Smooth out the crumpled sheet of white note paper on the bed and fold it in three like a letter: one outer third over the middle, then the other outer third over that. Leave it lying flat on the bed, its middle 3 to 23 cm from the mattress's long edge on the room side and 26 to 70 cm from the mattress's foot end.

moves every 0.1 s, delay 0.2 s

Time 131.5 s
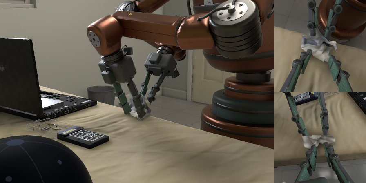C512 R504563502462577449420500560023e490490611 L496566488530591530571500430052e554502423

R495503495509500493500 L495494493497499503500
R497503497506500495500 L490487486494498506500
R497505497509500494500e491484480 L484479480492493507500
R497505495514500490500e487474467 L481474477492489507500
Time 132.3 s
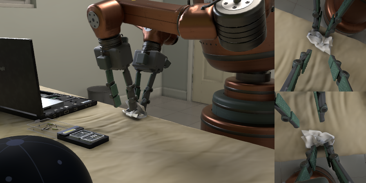C512 R500566498482595476420500560023e481473592 L488556478517596522579500439053e554497417

L485491480
R501504500505500496520 L487493482
R502504503499500500500 L491495488499500501500
R502503504496500502515
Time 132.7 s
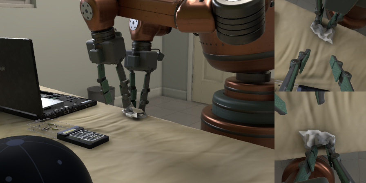C512 R500566496494600492420500560035e480467582 L483553470515597520580500440059e552494416

R502502503496500503500
R501502503496500503513
R501502502496500503500
R501501501496500503500
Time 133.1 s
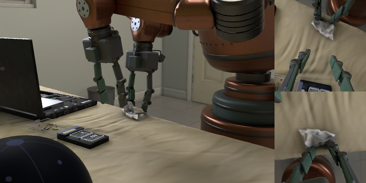C512 R500567497491599488420500560055e480469585 L482552469515597519580500440059e552493415

R497501496498500502500
R492500490501500500500
R488500484503500498500e500492481
R487500482503500497500
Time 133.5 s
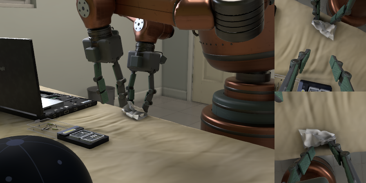C512 R500567496489598485420500560059e480470586 L482552469515597519580500440059e552493415

R488500483503500498500
R490499485503500498500
R493491491
R498483498500500500500
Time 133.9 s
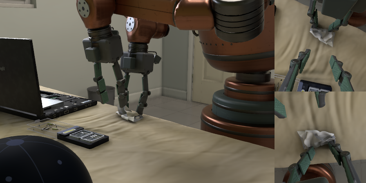C512 R495567490492599489420500560059e481468578 L482552469515597519580500440059e552493415

R505476508493500505500
R511473516487500510500
R515475520484500512500
R515478519485500511500
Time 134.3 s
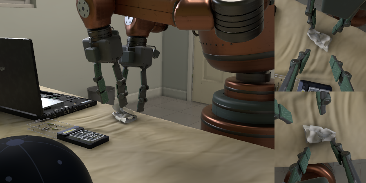C512 R496560492488598484420500560062e479465583 L482552469515597519580500440059e552493415

R510486512489500507500e500506527
R505493506
hold
hold
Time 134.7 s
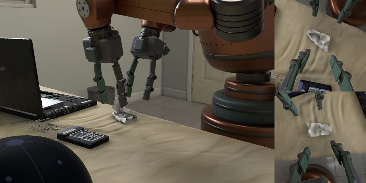C512 R500554497478593469420500560062e479467595 L482552469515597519580500440059e552493415

hold
R493500491504509497493 L492496493503500497500
R486500482507517493485 L483492486506500495500
R480499473509524490500 L476489480509500494500
R480501473509525490487 L478491481509500494500
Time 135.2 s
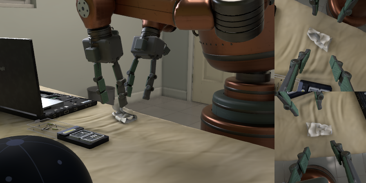C512 R498554495478594473423500564060e479467590 L480552468516596521580499440059e550492416

R481504476509521490500 L486493487506500496500
R483510481508515491500 L493496494
R485516486505508493500
R488519489503503495500
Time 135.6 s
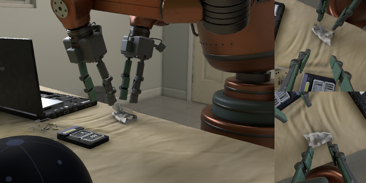C512 R491555486485598489444501583044e481467576 L473549462523593530580500440059e544489418

R491520492502500496500e507507486
R493520494503500496500e507506486
R496518496503500496500e506506488
R498517498503500496508e506507490
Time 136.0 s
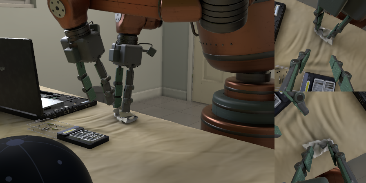C512 R487562482492600495448500585044e484470570 L473549462523593530580500440059e544488418

R499512500501500499500
R501509502499500502513
R501507503497500505500
R501505504497500506507
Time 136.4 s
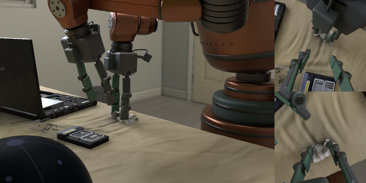C512 R486566481496600497448500585054e485471568 L473549462523593530580500440059e545488418

R501505504497500506500
R502503503497500506500
R503494504
R504485506498498503495
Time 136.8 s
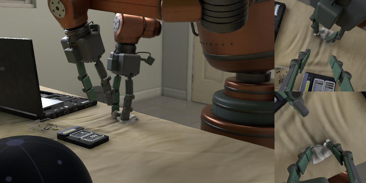C512 R486567481489599493448500585063e485472571 L473549462523593530580500440059e544489418

R511477513496493505500
R517473521494487508500
R522475526493484509500e488486535
R520478523494486508500e490488531
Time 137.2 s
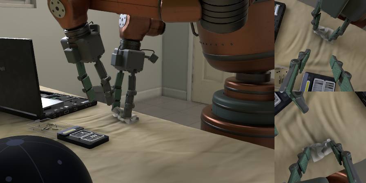C512 R489561484484598488444501583062e482470578 L473549462523593530580500440059e544488418

R514486515496491505500e494492519
hold
hold
hold
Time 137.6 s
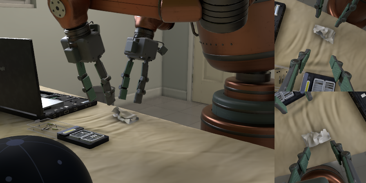C512 R495555492478595479432500573062e479467586 L473549462523593530580500440059e545489418

R498501499501498500486
R496503498501496499472
R495504497502494498500
R495504496502494498466
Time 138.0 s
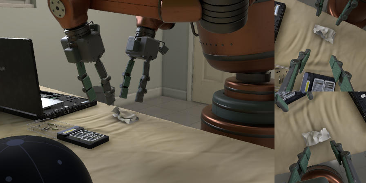C512 R495555491478595479431500572058e479466586 L473549462523593530580500440059e544489418

R494504496502494498500
R495504496502495498500
hold
R499502498
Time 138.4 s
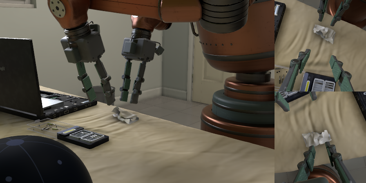C512 R493556490482596480426500567024e479465584 L473549462523593530580500440059e544489418

R499507499501499499500
R498513498502500498500
R497517497504500497500
R497516495506500495500
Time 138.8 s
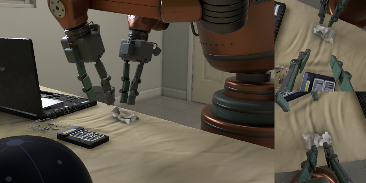C512 R492558489484597481424500565020e479465583 L473549462523593530580500440059e544489418

R496514495507500494500
R496512494508500493500
R496512496509500493500
R497511496508500493511e506498477
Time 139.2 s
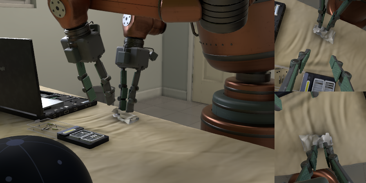C512 R491564488490599488424500565020e481466577 L473549462523593530580500440059e544489418

R498509498504500497500
R499508500500500501522
R500506502497500503500
R501505502496501504520
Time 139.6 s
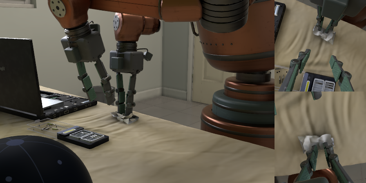C512 R490566486497600495424501565027e482465572 L473549462523593530580500440059e544488418

R502504502496501504500
R502503502496500504515
R502502502496500504500
R502500503496500504500
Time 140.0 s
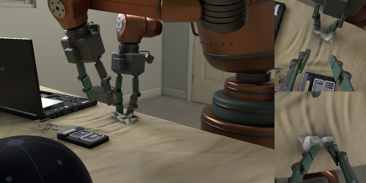C512 R490567487493599491424500565051e482467575 L473549462523593530580500440059e545489418

R502494502
R502487502498500502492
R503478504497500502500
R505474506495500504500e493487515
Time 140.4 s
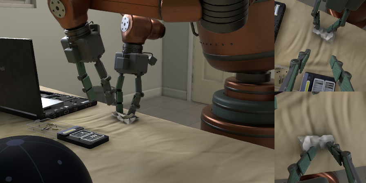C512 R491566487489598487424500565060e481467577 L473549462523593530580500440059e544488418

R507474507494500505500
R507477507494500505500
R505485505
hold
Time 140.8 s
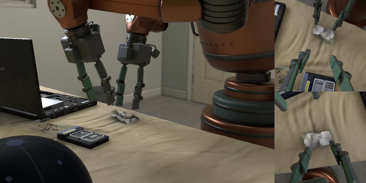C512 R493557489484597481424500565057e479463583 L473549462523593530580500440059e544489418

hold
hold
R497501495501503499488
R494503490503507498476
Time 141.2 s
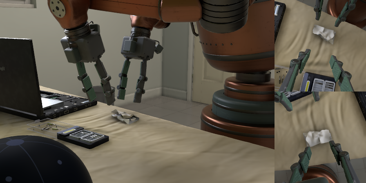C512 R493555490482596479424500565057e478463584 L473549462523593530580500440059e545489418

R491504485504509496500
R491504484504509496471
R491503485504509496500
R492504486504509496500
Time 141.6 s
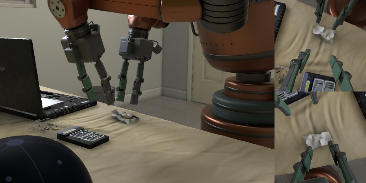C512 R491556486484597483430500571039e480463578 L473549462523593530580500440059e545488418

R493507489503506497500
R495512493503503497500
R496515495503501496500
R497515496503500496500
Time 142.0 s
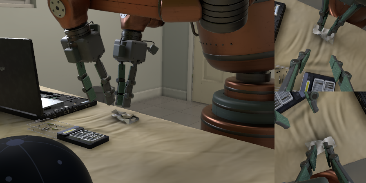C512 R488558482487599490436500577022e482465572 L473549462523593530580500440059e544488418

R497514496504500495500
R498513497504500495500e506503487
R498513498504500495500
R499512499504500495510
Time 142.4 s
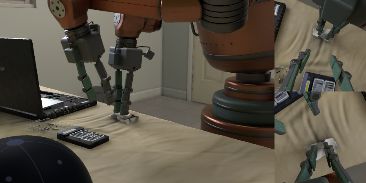C512 R487564480493600494437500578022e484467567 L473549462523593530580500440059e545488418

R500510500502500498500
R501508501499500501520
R502506502497500504500
R502505503497500504516
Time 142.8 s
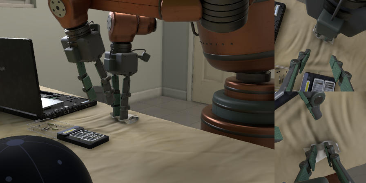C512 R487566479498600498437500577032e485468565 L473549462523593530580500440059e545488418

R502504502497500504500
R503503502497500504513
R503502502497500504500
R503500502497500504500 L500498500500500500507
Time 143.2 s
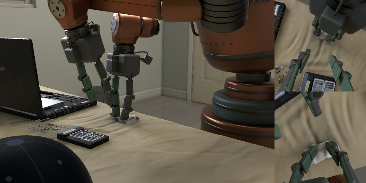C512 R487567480493600494437500577053e484469567 L473549462523593530580500440059e545488418

R502492502 L499492499
R503483504499500501504 L498485498500500500514
R505473509498498502500e490482514 L497479497
R509467515496495504507e487478522 L498477496500500500506e496484492
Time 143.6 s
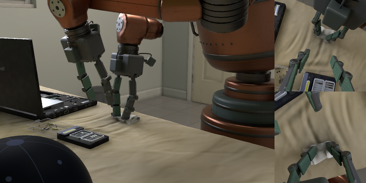C512 R488566480489599491437500577062e483468570 L473548462523593530580500440069e544488417

R514461523495492505500 L498478496e496482491
R517458528494491506508 L498481497e496481490
R516461526495492505500 L498487498e497487494
R514469522496494504500 Le498493497
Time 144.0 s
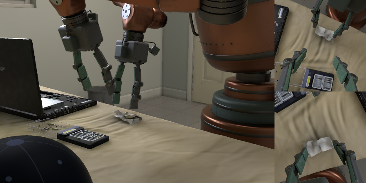C512 R491554486485598485432500573077e478460580 L472540460523593530580500440080e543482414

R508481512498496502500
R504491506499498501500
hold
R500500500
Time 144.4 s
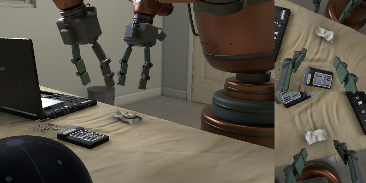C512 R496544493481596479427500568080e476455587 L472537460523593530580500440079e542480414

hold
hold
R500500500
hold
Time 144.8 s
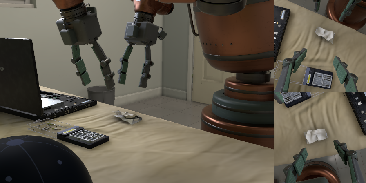C512 R496543493481596479426500568080e476455587 L472537460523593530580500440079e542480414

hold
hold
hold
hold
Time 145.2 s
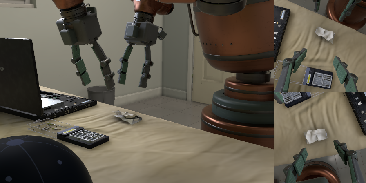C512 R496544493481596479426500568080e476455587 L472537460523593530580500440079e542480414

hold
hold
hold
hold
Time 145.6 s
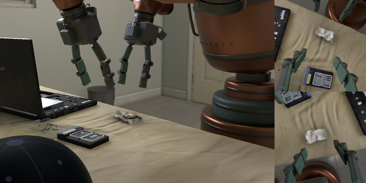C512 R496544493481596479426500568080e476455587 L472537460523593530580500440079e542480414

done
